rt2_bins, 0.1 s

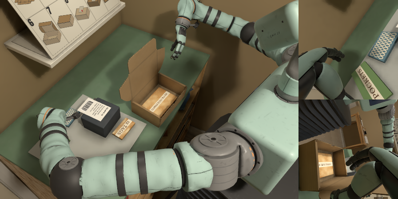R 509 -169 999, 16 42 -89, -73 66 18, 57, tips 13 5 104, 18 74 105, 3 74 105. L 595 405 899, 1 0 -100, -100 -5 -1, 81, tips 12 22 96, 18 -101 97, 3 -102 98. Base. Camera 4 512 1695, 43 -46 -77, -70 -71 3

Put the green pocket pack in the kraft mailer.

0 128 128 128 128 128 128 73 128 128 128 128 128 128 128 128 128 130 128 113 128 128 128 0 128 128 128 128 128 128 128 128 128 128 128 128
